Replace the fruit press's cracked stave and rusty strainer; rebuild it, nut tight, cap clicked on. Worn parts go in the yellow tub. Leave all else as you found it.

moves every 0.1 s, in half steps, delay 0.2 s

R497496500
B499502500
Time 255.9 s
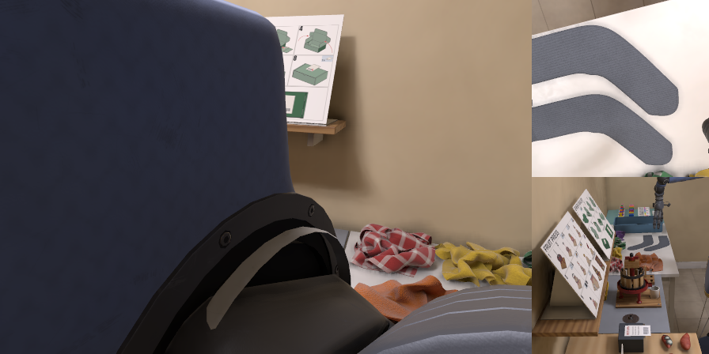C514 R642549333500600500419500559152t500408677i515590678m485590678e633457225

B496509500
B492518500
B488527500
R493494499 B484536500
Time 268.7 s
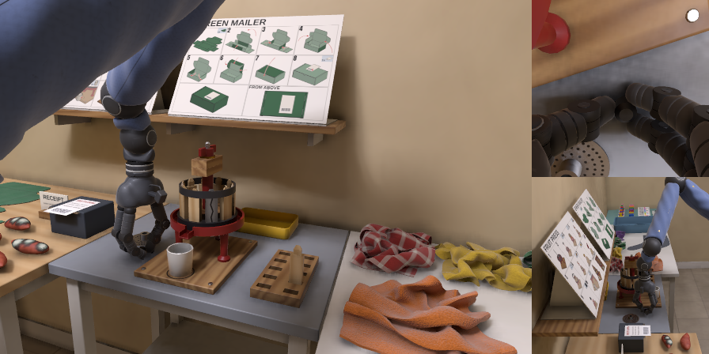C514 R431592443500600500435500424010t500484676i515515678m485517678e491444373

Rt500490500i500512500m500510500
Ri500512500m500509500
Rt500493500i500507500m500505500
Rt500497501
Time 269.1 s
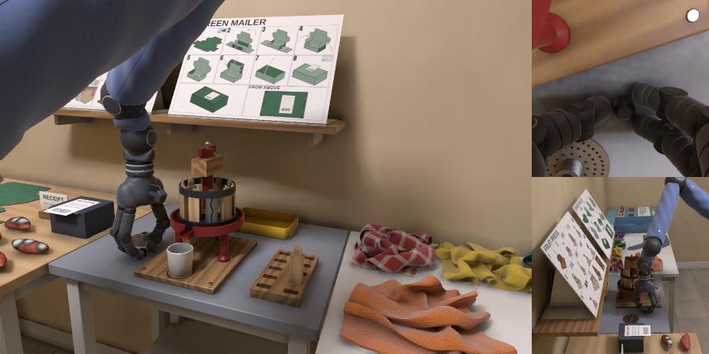C514 R431592443500600500435500424027t500476676i515524677m485525678e491444373

Rt500498501
hold
Ri500500501
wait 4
R499500502
hold
hold
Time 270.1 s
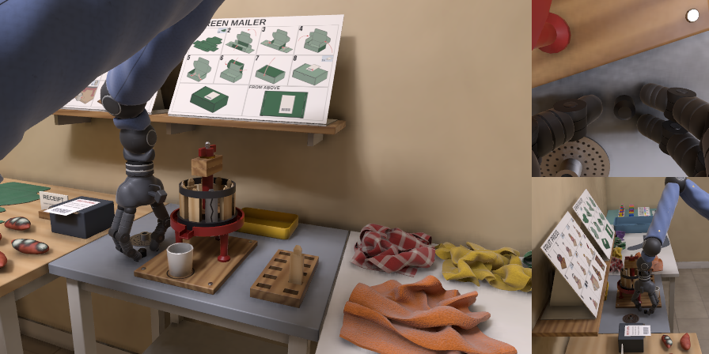C514 R431592443500600500435500424032t500472677i515527678m485527678e491444373

hold
R498478499t500499500
R498456499i500500499
R499434502501512498500e496468471
R500422503500524497500e493466468
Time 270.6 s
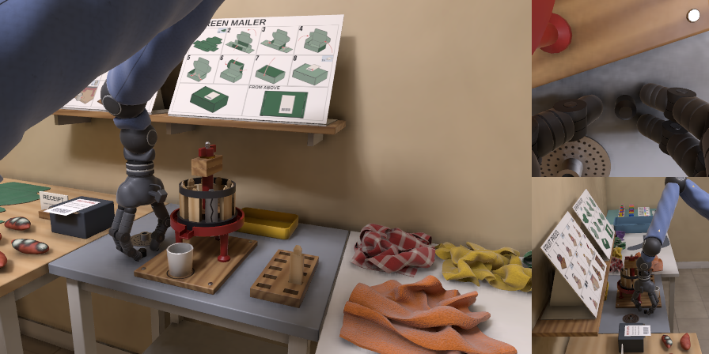C514 R431590443500600500435500424032t500472677i515527678m485527678e491442371

R503414505498532499500e495466465
R506414508498536499500i500500501e499470466
R511414509500538500500e499472466
R513416506500536500500e501472464
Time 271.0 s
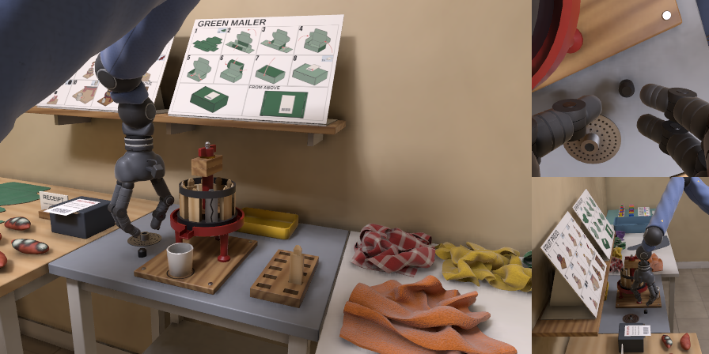C514 R432574444500600500422501437033t500472677i515527678m485527678e490435363

R516416503498536499500e501474464
R516416503498536499500t500496500i500504500m500504500e498476467
R517416504500538500500t500488500i500512500m500512500e498478467
R522418505500538500500t500480500i500520500m500520500e498478467
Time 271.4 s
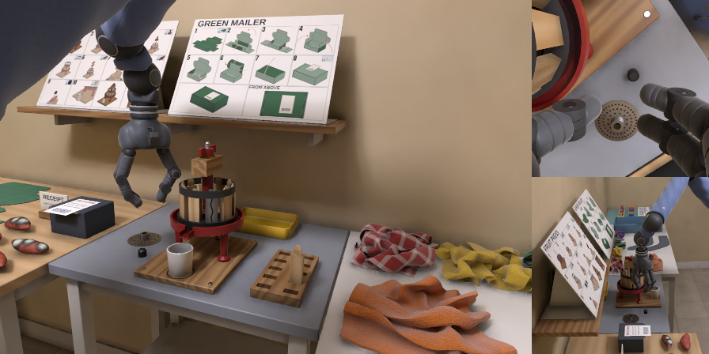C514 R436556445501600500408501460033t500472677i515527678m485527678e490429355

R525420505500536500500t500481500i500520500m500520500
R526422503498536499500
R524420502498536499500
R524420502500536500500e489478475
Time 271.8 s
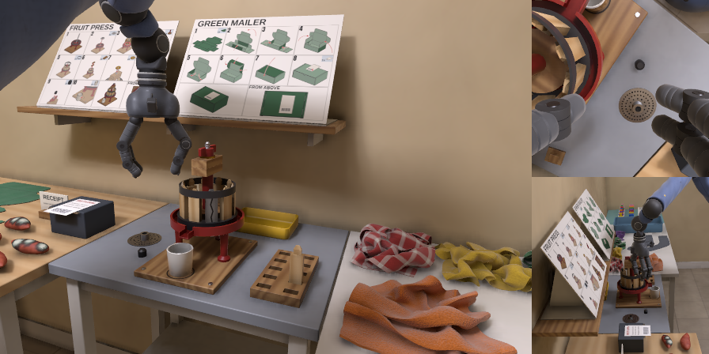C514 R440541446500600501402500483068t500454677i515544679m485544678e490425349

R522428502500532500500e487478479
R519440502498526499500
R512466502498518499500
R506490502498512499500
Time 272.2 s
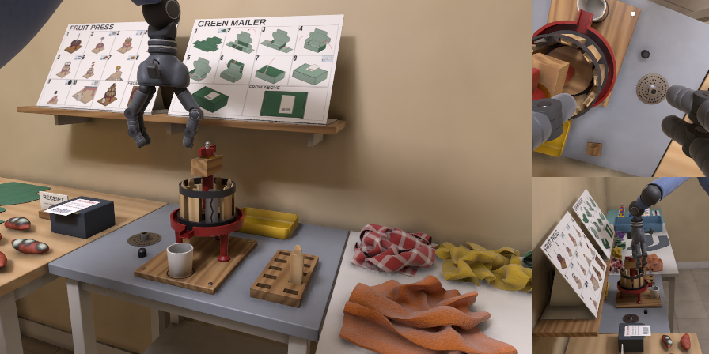C514 R446524446499600501401499510079t500449677i515550679m485550678e488419342

R500518500500506500500
R498536499
R498542499
R497536500
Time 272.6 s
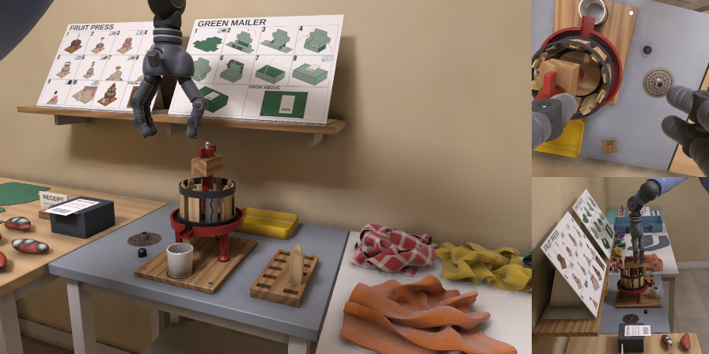C514 R448524446500600500402500518080t500449677i515550679m485550678e490421343

R496520499
hold
hold
hold
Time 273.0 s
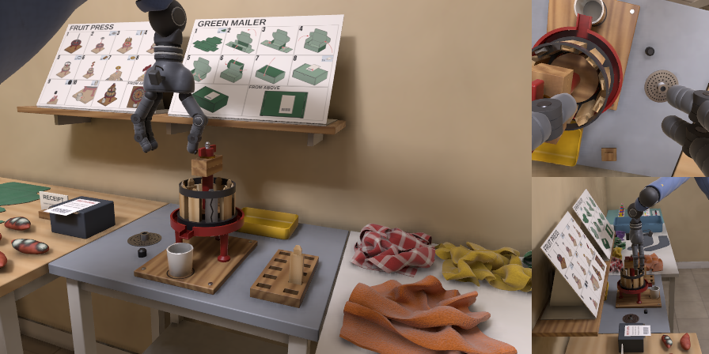C514 R448530447500600500402500518080t500449677i515550679m485550678e492424345

hold
R504500485
R513500472e513498477
R521498468
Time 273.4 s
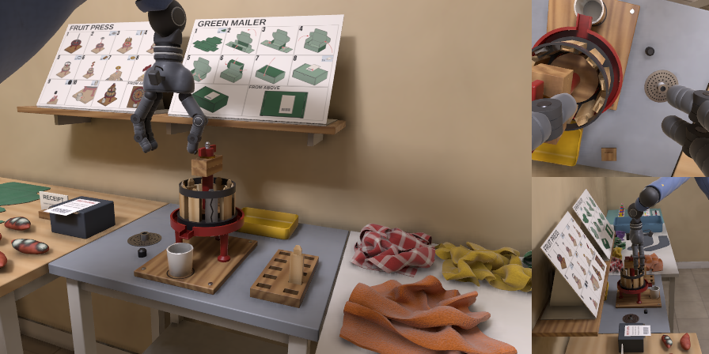C514 R448530446500600500402500518080t500449677i515550679m485550678e493424344

R530496476
R550496492
R566498511t500498500
R558498540e493506521
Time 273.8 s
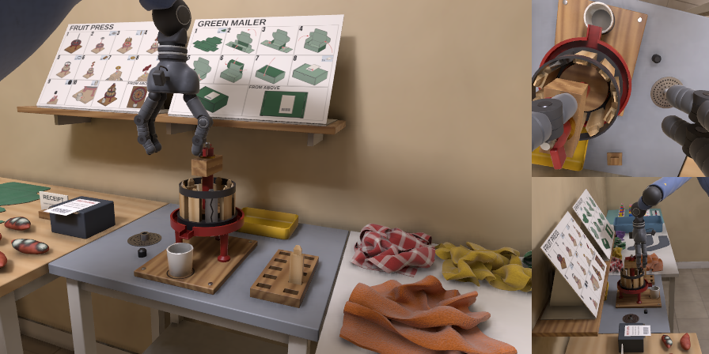C514 R454530441500600500402499518079t500449677i515550679m485550678e497424338

R535496565
R493496575500500497500
R460496565
R432496535
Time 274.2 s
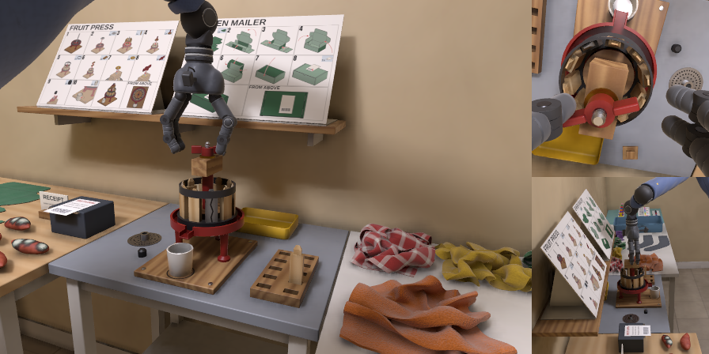C514 R464530450499600500402499518081t500448677i515550679m485550678e493425345

R423496502e479496519
R434494464e499492489
R455494438t500502499e521494465
R493496427e539498449
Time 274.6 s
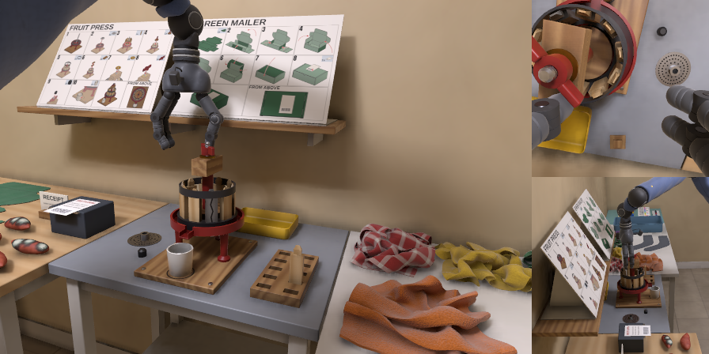C514 R452530456500600500402500518082t500446677i515550679m485550678e488424349

R527498432e544500443
R557498459e540504455
R571498489e527508476
R564496529t500499501e505508509
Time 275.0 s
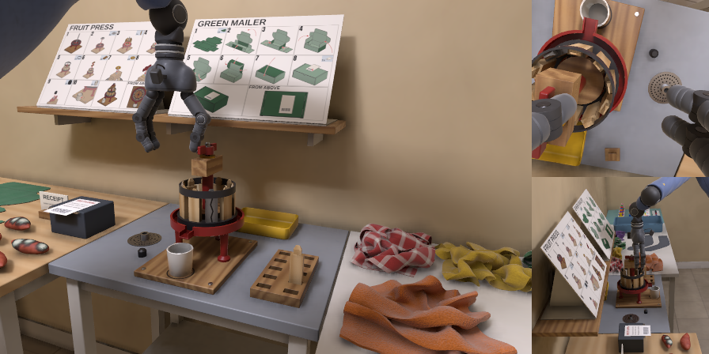C514 R453529442500600501402500518079t500449676i515550679m485550678e496423338

R543498558t500498501e485510540
R504498573e468508561
R471496570e460508565
R439494546e462504549
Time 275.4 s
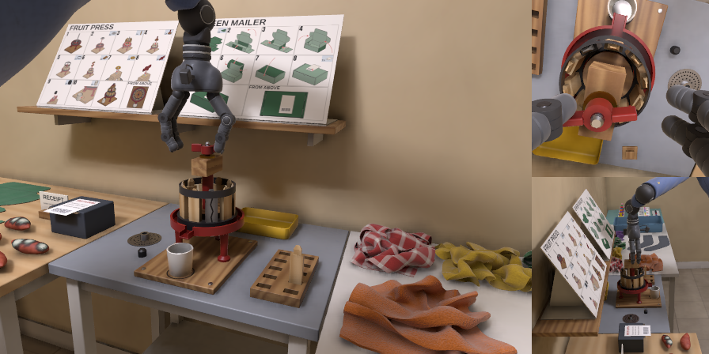C514 R464529449499600500402499518080t500448677i515550679m485550678e494425344

R423496515e474502528
R429494476e496496499
R448496444t500502500e517494473
R483496426e537496452
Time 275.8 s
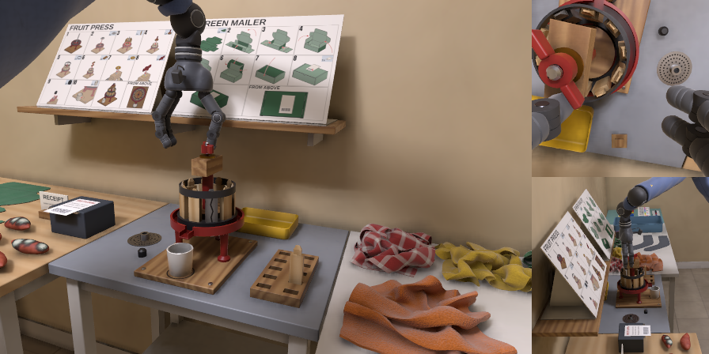C514 R452529456500600500402500518082t500446677i515550679m485550678e488424350

R516496427e544500443
R551496451e542504449
R569498479e531506469
R567498519e513508500
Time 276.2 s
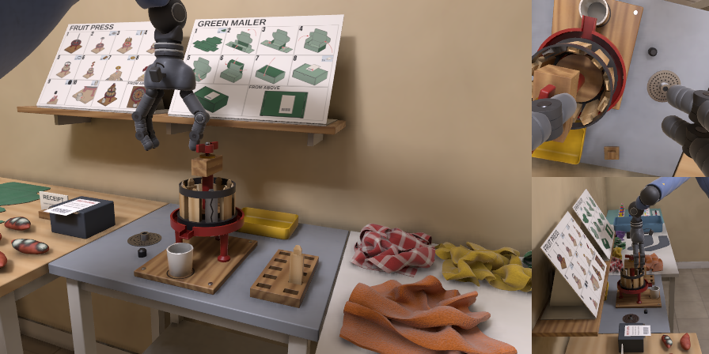C514 R451528442500600501402500518079t500449677i515551679m485551678e496423339

R552498550e490508531
R518498569
R484496573t500498500
R447494555
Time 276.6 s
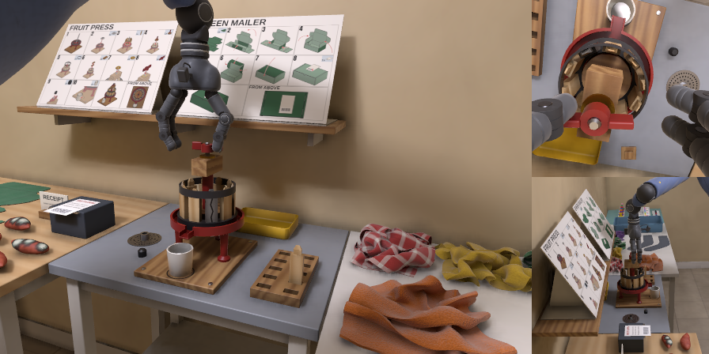C514 R464528448499600500402499518079t500449677i515550679m485550678e495424343

R427496526
R425494485e488496505
R437496454t500502499e507492479
R471494432e528494456
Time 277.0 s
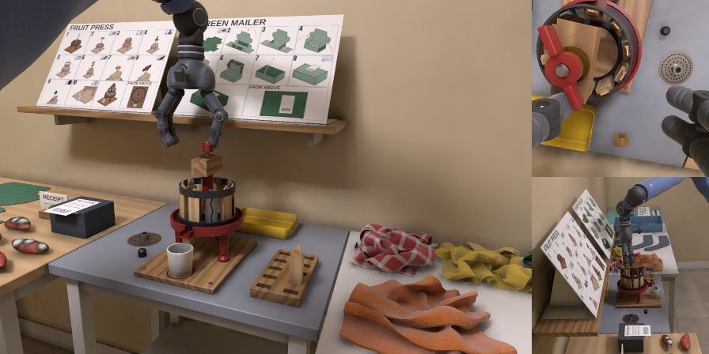C514 R454528457500600499402500518082t500446677i515551679m485551678e488424350

R505496424e543498445
R544496440e544502446
R565496468e536506460
R569498507t500499501e518508491
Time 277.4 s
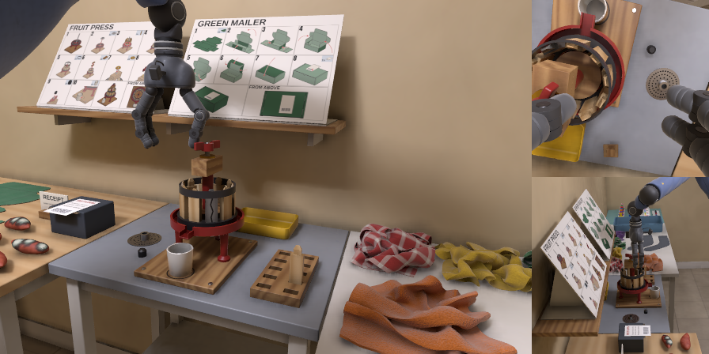C514 R451527443500600501402500518079t500449676i515551679m485551678e495423339

R558498540e498508522
R528498567e477508551
R493498575t500499500e464508563
R458496561t500499500e460506561
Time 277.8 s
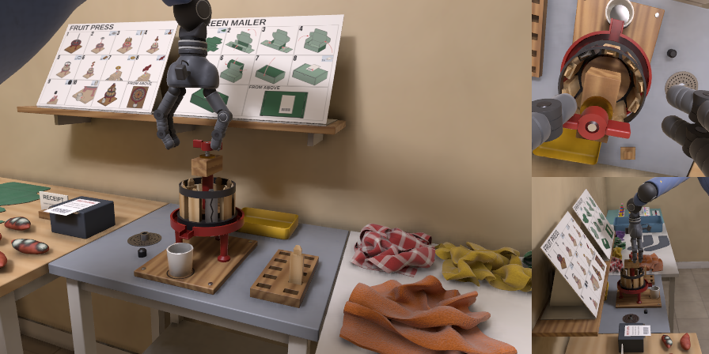C514 R464527446499600500402499518080t500449677i515550679m485550678e495424342

R432496535e466504545
R424494497e483500517
R431496464e503496490
R461494437t500502500e525494463
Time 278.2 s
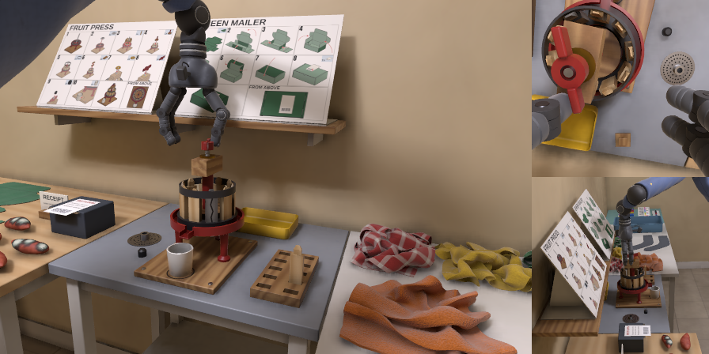C514 R455527457500600499402500518082t500446677i515551679m485551678e488424350

R493496424e540496448
R531496434t500502500e546502444
R558496457e540506455
R571498496e524508481
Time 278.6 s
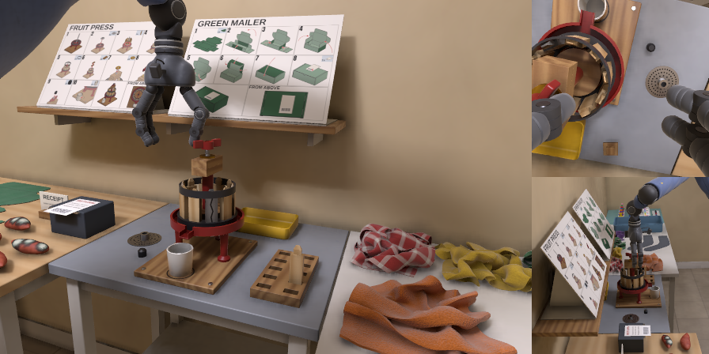C514 R450527444500600501402500518079t500449677i515551679m485551678e494423340

R566498531t500499500e504508511
R537498562e481508542
R508498572
R489496558
